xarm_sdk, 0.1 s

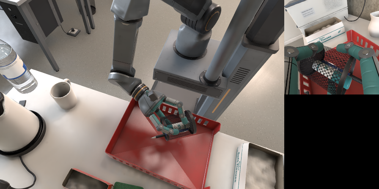R 16 454 138, -91 35 -21, 39 61 -69, 64, tips 0 -26 145, 16 10 145, -65 37 145. Camera 51 711 663, 18 -52 -83, -94 -35 2
arm.set_servo_cartesian([15.6, 453.8, 138.2, -106.8, -43.6, 80.9])
arm.set_gripper_position(383)
arm.move_thumb(0.0, -26.2, 144.6)
arm.move_index(16.3, 10.0, 144.5)
arm.move_middle(-64.5, 37.5, 145.4)

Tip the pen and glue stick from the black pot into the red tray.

arm.set_servo_cartesian([18.1, 456.5, 130.5, -103.0, -33.2, 76.6])
arm.set_gripper_position(294)
arm.move_thumb(-1.0, -20.2, 141.7)
arm.move_index(4.0, 11.9, 140.4)
arm.move_middle(-40.7, 24.2, 148.6)
